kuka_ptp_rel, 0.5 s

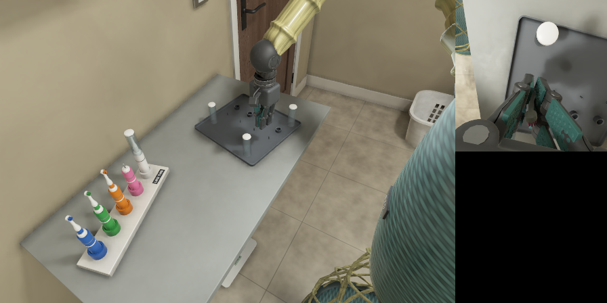R joints 140 46 18 128 -79 -48 -13, 561 -312 101, 0 0 -100, 94 -35 0, 5. Torso joints 664. Base. Camera 291 367 724, 37 -59 -72, -88 -46 -7

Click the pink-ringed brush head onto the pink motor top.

PTP_REL {A1 -2.81, A2 -10.14, A3 9.35, A4 -7.00, A5 11.67, A6 -1.50, A7 13.38}
GRIP(0.0)
